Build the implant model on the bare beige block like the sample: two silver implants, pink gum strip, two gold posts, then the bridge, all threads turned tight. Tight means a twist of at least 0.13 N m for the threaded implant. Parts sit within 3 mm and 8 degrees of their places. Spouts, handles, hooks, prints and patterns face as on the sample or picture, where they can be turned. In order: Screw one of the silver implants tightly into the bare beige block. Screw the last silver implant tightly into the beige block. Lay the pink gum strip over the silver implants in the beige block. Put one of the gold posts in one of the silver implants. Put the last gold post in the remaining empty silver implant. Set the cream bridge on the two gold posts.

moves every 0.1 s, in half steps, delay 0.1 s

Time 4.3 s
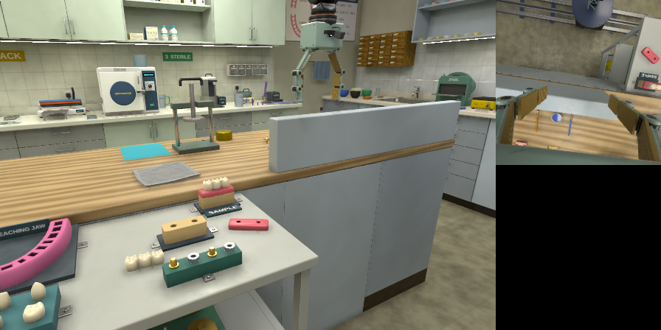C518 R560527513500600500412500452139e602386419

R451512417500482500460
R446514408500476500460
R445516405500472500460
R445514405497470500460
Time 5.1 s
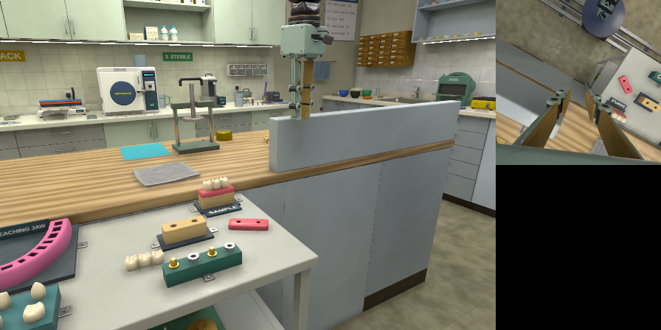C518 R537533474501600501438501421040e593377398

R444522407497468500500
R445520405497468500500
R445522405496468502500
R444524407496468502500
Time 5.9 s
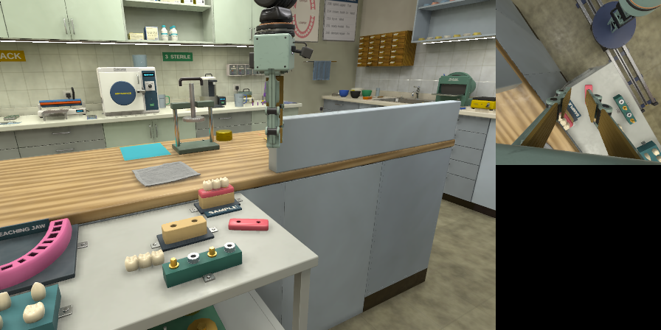C518 R514544433501600502482502402040e579376381

R446534408496466502500
R446536408496466502500
R447540409496468502500
R448544412495468503500
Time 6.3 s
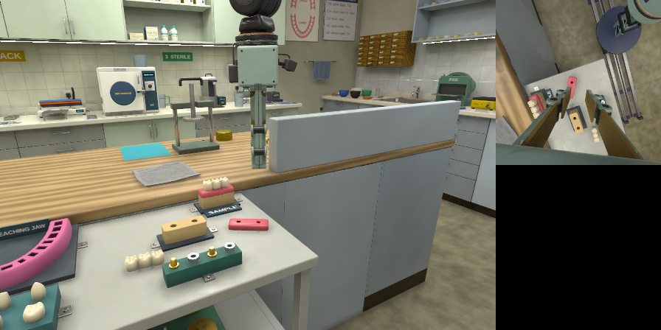C518 R502552414502600502506502400040e569378374

R448552415495468503500
R451558417496468502500
R456564424496470502500
R460572435497472503500
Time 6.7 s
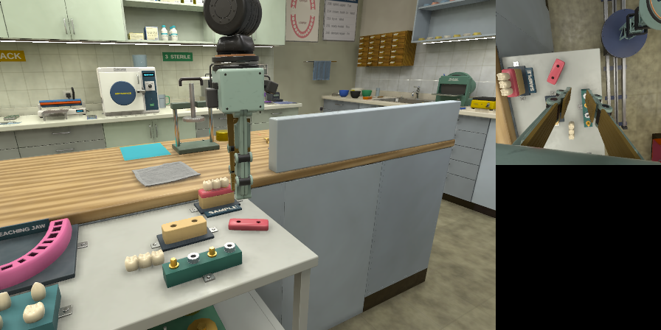C518 R492563396501600501530501404040e557384368

R470572451497476503500
R481566467496480502500
R491550485496486502500
R495536496497492503500
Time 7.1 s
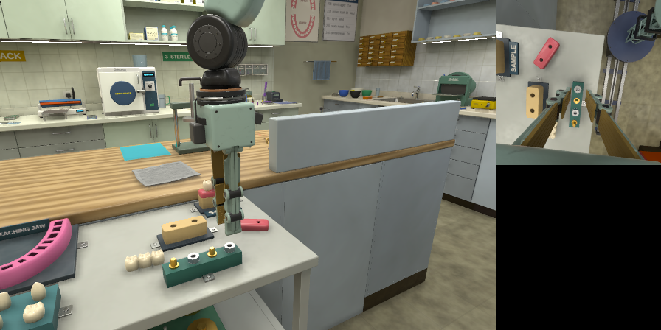C518 R488577388502600501544500410040e545392367

R500518500497496503500
hold
hold
hold
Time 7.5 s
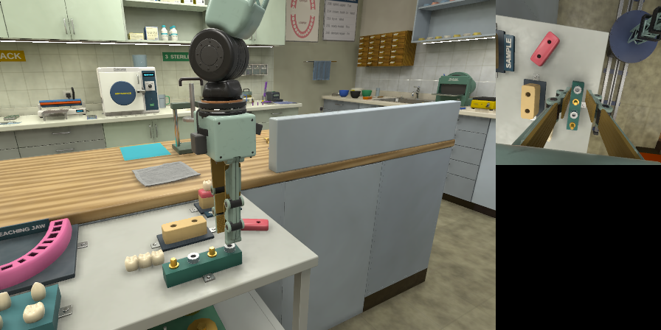C518 R488579388500600500546500411040e544393368

R499508502
R500518503
R502526504
R502530504
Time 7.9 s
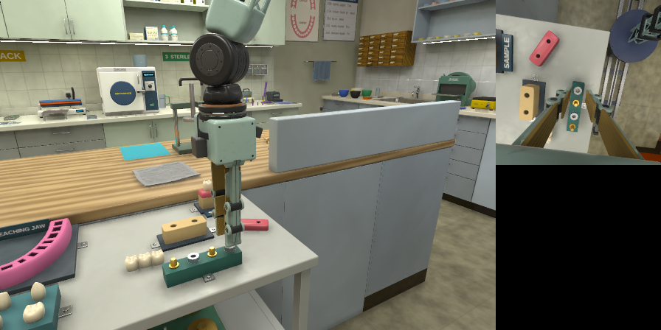C518 R488583389500600500545499411040e542395370

R502528504
R503526503
R502514501
hold
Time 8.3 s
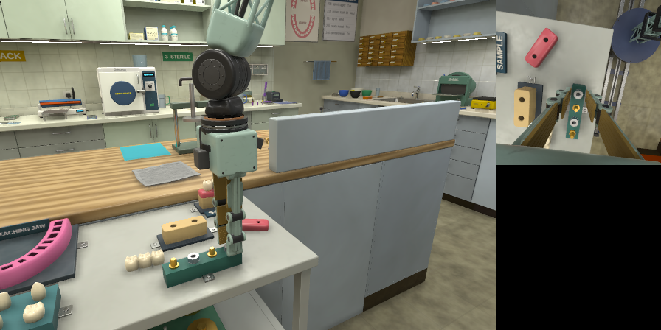C518 R488588389500600500545499411040e538398371

hold
hold
R500500500500500500460
hold
hold
